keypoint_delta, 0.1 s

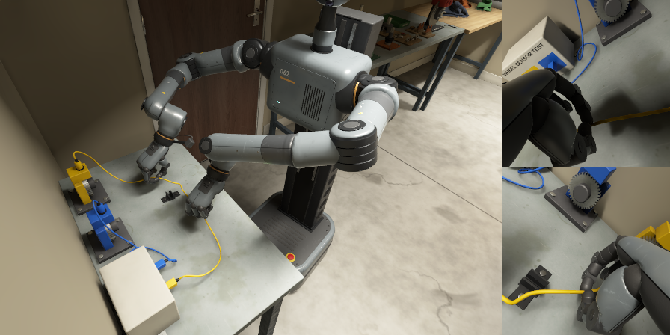R -283 727 688, -1 100 0, -73 0 -68, 0, tips 18 39 107, 24 48 108, 6 45 64, -14 43 56. L -116 723 552, 0 100 -1, 62 1 79, 0, tips 18 -38 108, 24 -51 109, 6 -45 63, -14 -43 56. Base. Camera 769, 3 69 72, 100 -5 0

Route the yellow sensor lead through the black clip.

R483502528500500499499500500t501510495i499491494m500500500r500500500 L473505508500500498498500500t502490495i499510493m500500500r500500501 B500500500
